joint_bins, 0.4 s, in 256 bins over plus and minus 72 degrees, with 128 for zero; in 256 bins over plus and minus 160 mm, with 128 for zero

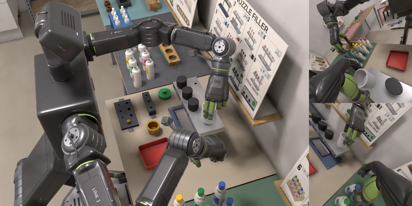R joints 118 86 -104 130 -96 66 -153, 392 -296 257, -1 0 -100, 94 35 -1, 45, tips 15 17 124, 24 77 125, 7 77 125, -10 40 65, -21 39 59. L joints 93 0 -82 52 121 -84 -68, 487 -98 251, 0 1 -100, 52 86 1, 65, tips 15 -7 125, 24 -86 125, 6 -87 125, -10 -41 60, -21 -40 56. Torso joints 390. Base. Camera 126 -814 1151, 15 66 -74, 96 -27 -5

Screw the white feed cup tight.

128 128 128 128 129 129 127 120 128 128 128 128 128 128 128 128 128 128 128 128 128 128 128 144 147 105 174 107 178 221 166 128 128 128 128 128 128 128 128 128 128 128 129 128 128 129 126 128 128 128
